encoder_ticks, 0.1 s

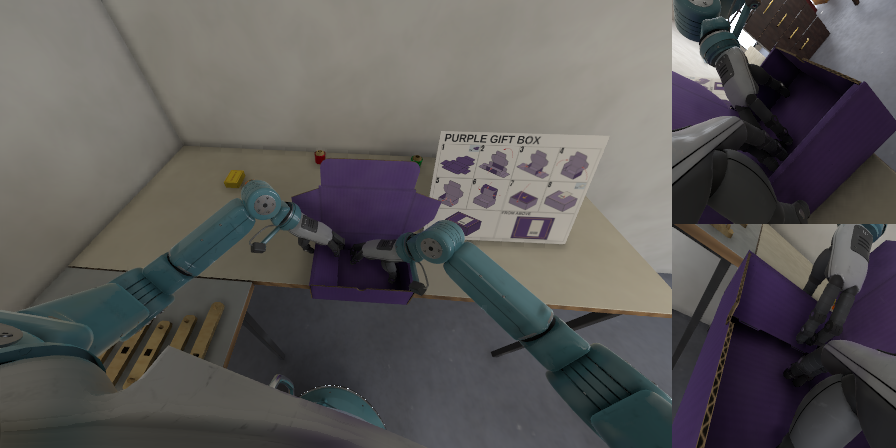R joints 49 18 -59 91 56 -63 -22, 459 16 796, 1 2 -100, 25 97 2, 96, tips 16 -7 123, 21 105 125, 4 106 125. L joints 29 35 -27 109 61 -76 -44, 455 164 827, 14 3 -99, -24 97 -1, 52, tips 16 -26 123, 21 -94 126, 4 -92 125. Torso joints 284. Base. Head 17 50. Camera 149 22 1334, 61 19 -77, 30 -96 0
2602,2256,1379,3087,2690,1337,1798,96,16,-7,123,21,105,125,4,106,125,2374,2441,1746,3290,2746,1184,1550,52,16,-26,123,21,-94,126,4,-92,125,284,0,0,2048,2244,2617

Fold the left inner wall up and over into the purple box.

2599,2252,1374,3073,2687,1336,1797,95,19,-8,123,21,106,124,3,109,125,2383,2433,1731,3278,2725,1181,1551,51,16,-27,123,21,-93,126,4,-92,126,283,0,0,2048,2243,2617
